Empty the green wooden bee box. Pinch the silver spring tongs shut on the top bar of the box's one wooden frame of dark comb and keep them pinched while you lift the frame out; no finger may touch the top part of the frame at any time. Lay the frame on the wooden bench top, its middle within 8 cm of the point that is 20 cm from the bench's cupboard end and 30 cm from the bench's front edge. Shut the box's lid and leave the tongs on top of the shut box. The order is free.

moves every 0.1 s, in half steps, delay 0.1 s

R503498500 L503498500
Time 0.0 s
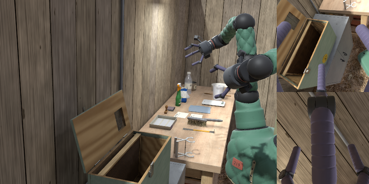C515 R578569737412547489506486401102e633514661 L582567558474543587595495531102e677523539

R503502500500498497500
R503510500504494493500
R500528500505486486500 L503496500
R499548499507480477500
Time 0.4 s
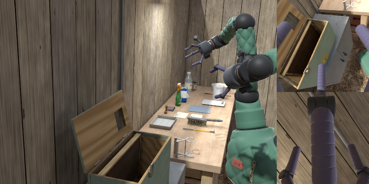C515 R578570737413548488507487401102e633514662 L582567558474543587595495531102e677523539

R496574499507470468500
R493596499506464460500
R491618498507456453500
R489636498509450451500
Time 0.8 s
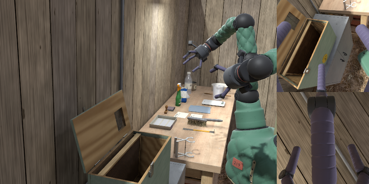C515 R576583737426563476521488403102e635514669 L582567557474543587595495531102e677523539

R489648498509448451500
R487656499510446453500
R487658499510444456500
R487660499512444457500
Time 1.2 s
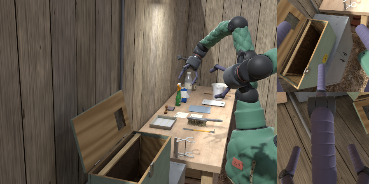C515 R574607736455581462544484412102e633518685 L582567558474543587595495531102e677523539

R487660499512442460500
R489660498515442462500
R487658499515440465500
R489658501517440469500
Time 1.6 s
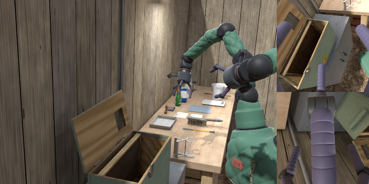C515 R571633736487590458566476429102e623527701 L582567558474543587595495531102e677523539

R489658501517438472500
R487658502518436473500
R487656502519434476500
R487654502519432479500
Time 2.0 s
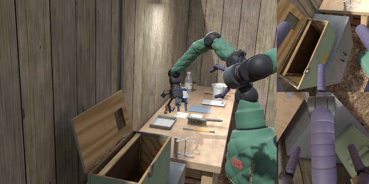C515 R569658737516593467582469452102e609541712 L582567558474543587595495531102e677523539

R487648502519432482500
R487640502517434483500
R489624503516438488500
R492604503514446491500
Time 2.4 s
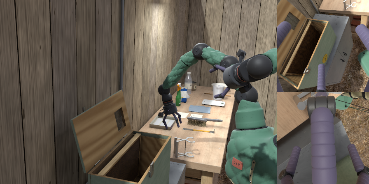C515 R566682737535592485591463482102e595557716 L582567558474543587595495531102e677523539

R495580503511456494500
R499556501508466497500
R500534500507478498500
hold
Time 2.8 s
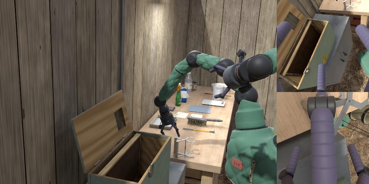C515 R565696738541591499591459502102e587568716 L582567558474543587595495531102e677523539

hold
hold
hold
hold
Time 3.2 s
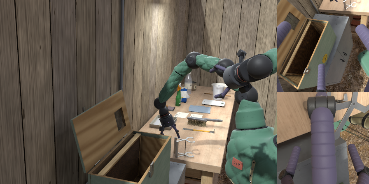C515 R565697738541591502591459505102e585570715 L582567558474543587595495531102e677523539

hold
R506496500
R506494500
hold
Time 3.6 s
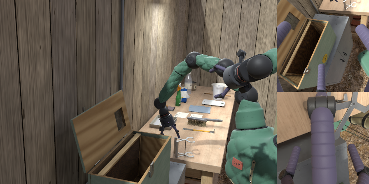C515 R565697738541591502591459504102e586569715 L582567558474543587595495531102e677523539

R506494500
hold
hold
hold
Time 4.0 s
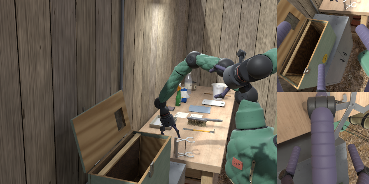C515 R566697738541591502591459504102e586569715 L582567558474543587595495531102e677523539

R503504497
R501514496
R501534496499498501500
R501550496
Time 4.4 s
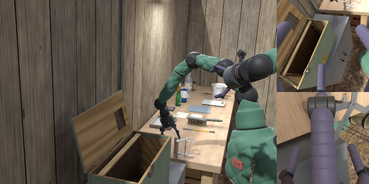C515 R565698738541591502591459504102e586570715 L582567558474543587595495531102e677523539

R504564496
R503568497
R503568497
R503564500
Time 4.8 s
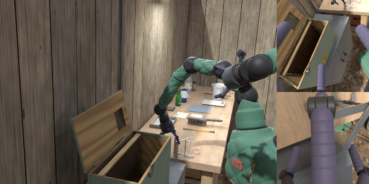C515 R565707737541591502591459505102e583577717 L582567558474543587595495531102e677523539

R503556500
R503546500
R503532500
R501522499501500501485
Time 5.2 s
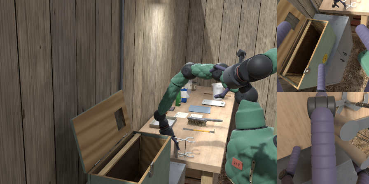C515 R565718737541591502591459505102e581586718 L582567558474543587595495531102e677523539

hold
R503502497500500500475
R503494500
R503492500500500500471
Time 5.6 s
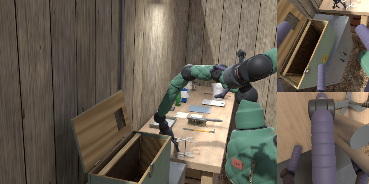C515 R565720737540591502591460505091e580588718 L582567558474543587595495531102e677523539

hold
R504496498500500500491
hold
R503494497500500500491
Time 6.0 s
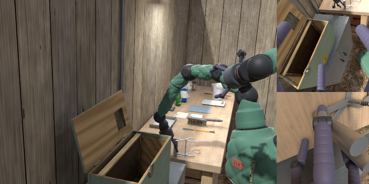C515 R565719737541591502591459505063e581588718 L582567558474543587595495531102e677523539

hold
R503494497500500500478
R503492500
hold
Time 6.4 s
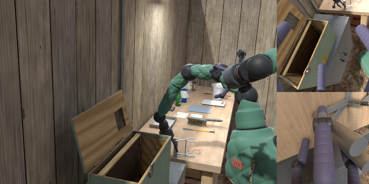C515 R565719737541591502591459505062e581588718 L582567558474543587595495531102e677523539

R503492500
R503492500
R503490500
R503486500
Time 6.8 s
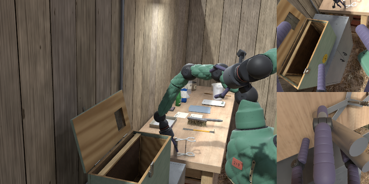C515 R565719737541591502591459505062e581587718 L582567558474543587595495531102e677523539

R501474499
R501462499
R501446499
R504438498
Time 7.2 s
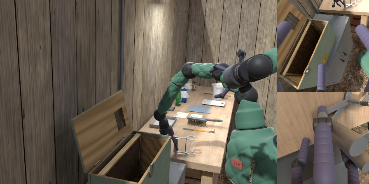C515 R565715737541591502591459505062e581585717 L582567558474543587595495531102e677523539

R504442498
R504454498500500500500
R503470500
hold
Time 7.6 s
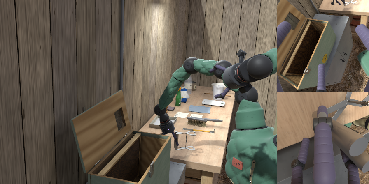C515 R566707737540591502591460505062e583577717 L582567558474543587595495531102e677523539

hold
hold
hold
hold
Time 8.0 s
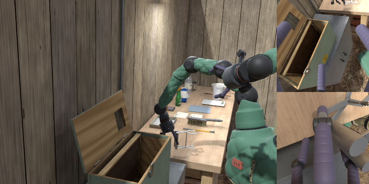C515 R565706737540591502591460505062e584576716 L582567558474543587595495531102e677523539

hold
hold
hold
hold
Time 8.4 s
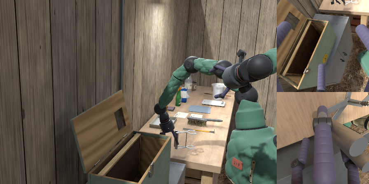C515 R565706737540591502591460505062e584576716 L582567558474543587595495531102e677523539

hold
hold
hold
hold
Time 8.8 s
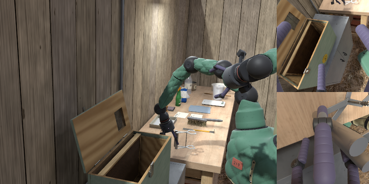C515 R565706737540591502591460505062e584576716 L582567558474543587595495531102e677523539

hold
hold
hold
hold
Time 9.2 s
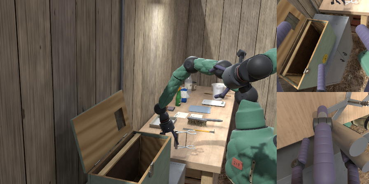C515 R565706737540591502591460505062e584576716 L582567558474543587595495531102e677523539

hold
hold
hold
hold
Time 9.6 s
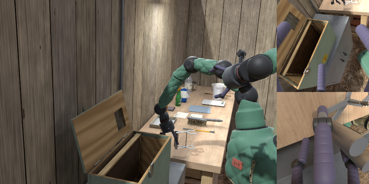C515 R565706737540591502591460505062e584576716 L582567558474543587595495531102e677523539

hold
hold
hold
hold
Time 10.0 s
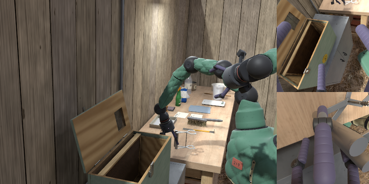C515 R565706737540591502591460505062e584576716 L582567558474543587595495531102e677523539

hold
hold
hold
hold
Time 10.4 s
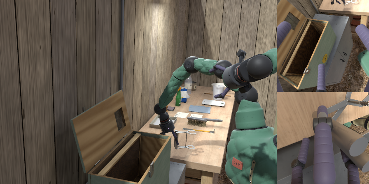C515 R565706737540591502591460505062e584576716 L582567558474543587595495531102e677523539

hold
hold
hold
hold
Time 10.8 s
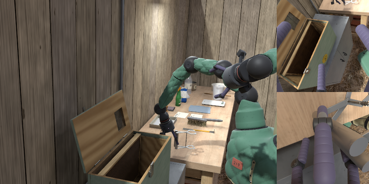C515 R565706737540591502591460505062e584576716 L582567558474543587595495531102e677523539

hold
hold
hold
hold
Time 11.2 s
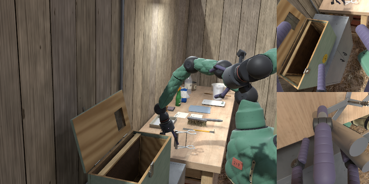C515 R565706737540591502591460505062e584576716 L582567558474543587595495531102e677523539

hold
hold
hold
hold
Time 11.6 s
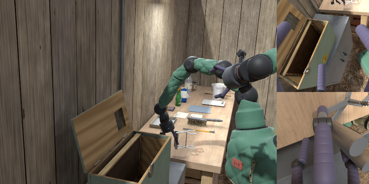C515 R565706737540591502591460505062e584576716 L582567558474543587595495531102e677523539

hold
hold
hold
hold
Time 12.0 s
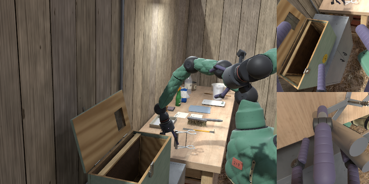C515 R565706737540591502591460505062e584576716 L582567558474543587595495531102e677523539

hold
hold
hold
hold
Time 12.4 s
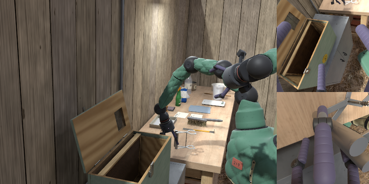C515 R565706737540591502591460505062e584576716 L582567558474543587595495531102e677523539

hold
hold
hold
hold
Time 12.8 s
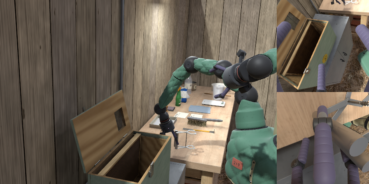C515 R565706737540591502591460505062e584576716 L582567558474543587595495531102e677523539

hold
hold
hold
hold
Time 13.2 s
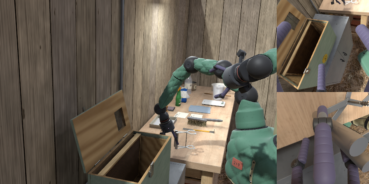C515 R565706737540591502591460505062e584576716 L582567558474543587595495531102e677523539

hold
hold
hold
hold
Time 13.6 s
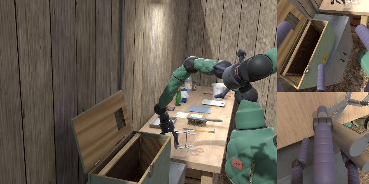C515 R565706737540591502591460505062e584576716 L582567558474543587595495531102e677523539

hold
hold
hold
hold
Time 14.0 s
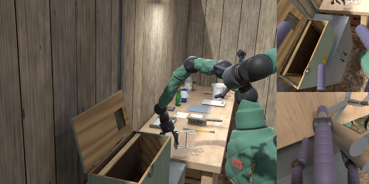C515 R565706737540591502591460505062e584576716 L582567558474543587595495531102e677523539

hold
hold
hold
hold
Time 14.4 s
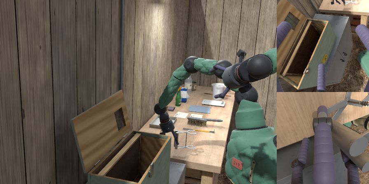C515 R565706737540591502591460505062e584576716 L582567558474543587595495531102e677523539

hold
hold
hold
hold
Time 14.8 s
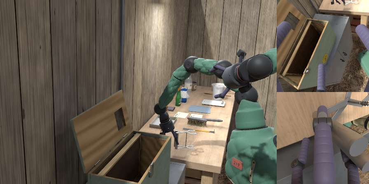C515 R565706737540591502591460505062e584576716 L582567558474543587595495531102e677523539

hold
hold
hold
hold
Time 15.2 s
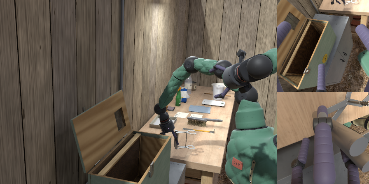C515 R565706737540591502591460505062e584576716 L582567558474543587595495531102e677523539

hold
hold
hold
hold
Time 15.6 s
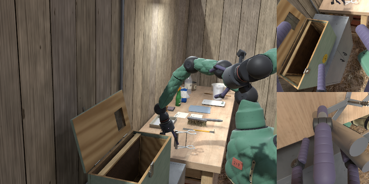C515 R565706737540591502591460505062e584576716 L582567558474543587595495531102e677523539

hold
hold
hold
hold
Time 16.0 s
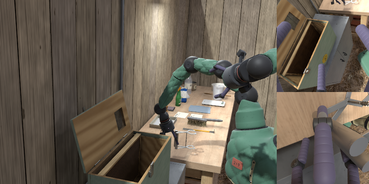C515 R565706737540591502591460505062e584576716 L582567558474543587595495531102e677523539

hold
hold
hold
hold
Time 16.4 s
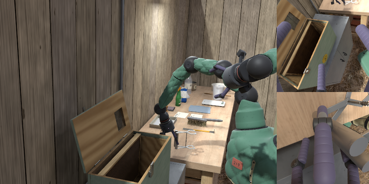C515 R565706737540591502591460505062e584576716 L582567558474543587595495531102e677523539

hold
hold
hold
hold
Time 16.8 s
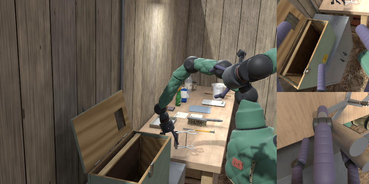C515 R565706737540591502591460505062e584576716 L582567558474543587595495531102e677523539

hold
hold
hold
hold
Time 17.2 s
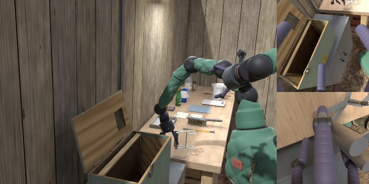C515 R565706737540591502591460505062e584576716 L582567558474543587595495531102e677523539

hold
hold
hold
hold
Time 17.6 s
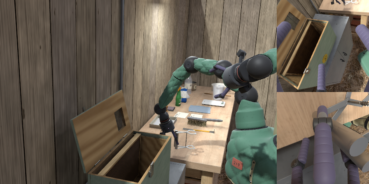C515 R565706737540591502591460505062e584576716 L582567558474543587595495531102e677523539

hold
hold
hold
hold
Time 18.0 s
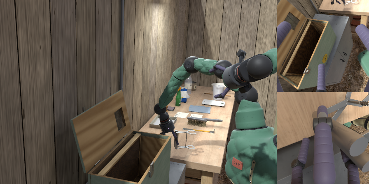C515 R565706737540591502591460505062e584576716 L582567558474543587595495531102e677523539

hold
hold
hold
hold
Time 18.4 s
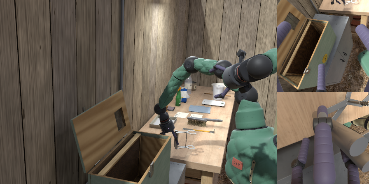C515 R565706737540591502591460505062e584576716 L582567558474543587595495531102e677523539

hold
hold
hold
hold
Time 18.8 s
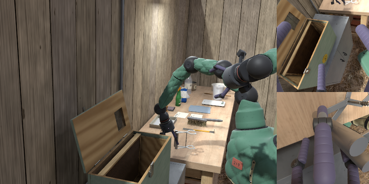C515 R565706737540591502591460505062e584576716 L582567558474543587595495531102e677523539

hold
hold
hold
hold
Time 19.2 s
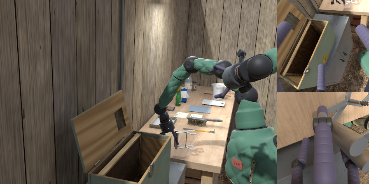C515 R565706737540591502591460505062e584576716 L582567558474543587595495531102e677523539

hold
hold
hold
hold
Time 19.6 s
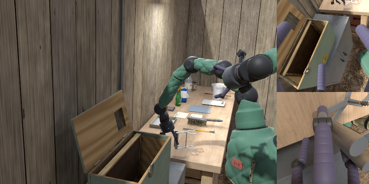C515 R565706737540591502591460505062e584576716 L582567558474543587595495531102e677523539

hold
hold
hold
hold
